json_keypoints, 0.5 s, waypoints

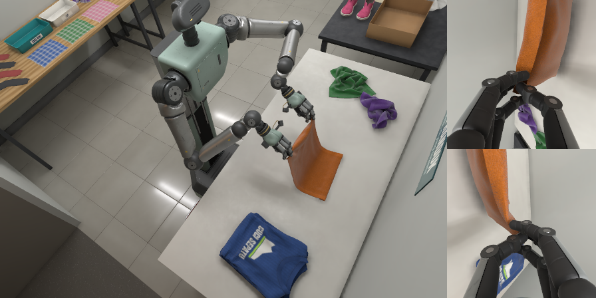R 599 -112 1099, 75 1 -66, 66 -1 75, 0, tips 0 2 140, 23 -10 141, 0 11 149, -23 -11 141. L 592 127 1090, 80 -11 -59, -59 2 -81, 0, tips 0 0 141, 23 3 142, 0 -17 151, -23 10 140. Base. Camera 873 -750 2266, -39 37 -84, 82 56 -14
{"right": {"points": [508.8, -113.2, 1177.9, 592.8, -112.4, 1091.6, 605.9, -112.6, 1106.7], "thumb": [0.0, 1.9, 139.9], "index": [23.0, -9.9, 140.8], "middle": [0.0, 11.4, 148.5], "ring": [-23.0, -11.3, 140.6]}, "left": {"points": [496.6, 139.3, 1161.2, 586.6, 126.8, 1082.2, 598.4, 126.4, 1098.3], "thumb": [0.0, -0.5, 141.4], "index": [23.0, 3.4, 141.6], "middle": [0.0, -16.9, 150.6], "ring": [-23.0, 9.7, 140.5]}, "base": [0.0, 0.0, 0.000]}

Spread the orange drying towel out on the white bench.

{"right": {"points": [448.0, -116.1, 1115.7, 521.3, -113.7, 1020.2, 536.1, -113.7, 1033.6], "thumb": [0.0, 12.7, 132.9], "index": [23.0, -9.8, 141.1], "middle": [0.0, -7.6, 140.5], "ring": [-23.0, -11.1, 140.4]}, "left": {"points": [431.8, 136.3, 1099.4, 512.9, 126.2, 1010.9, 526.4, 125.9, 1025.6], "thumb": [0.0, -14.8, 132.1], "index": [23.0, 2.8, 141.1], "middle": [0.0, 8.6, 140.1]}, "base": [0.2, 0.0, 0.000]}
